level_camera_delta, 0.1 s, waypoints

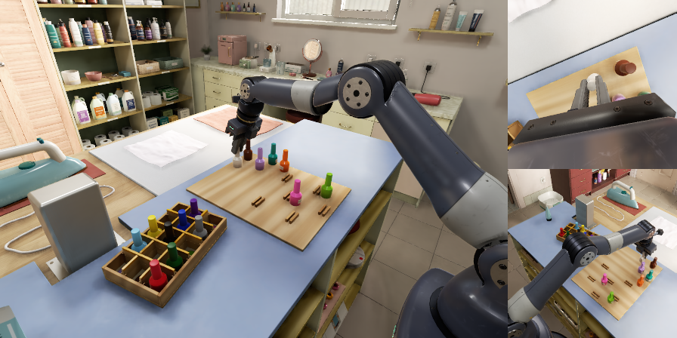R -47 416 833, -25 94 23, 69 1 73, 15. Base. Camera 492, 1 51 86, 100 -2 0

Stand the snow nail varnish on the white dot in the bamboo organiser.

R500487500501500500485 B500500501
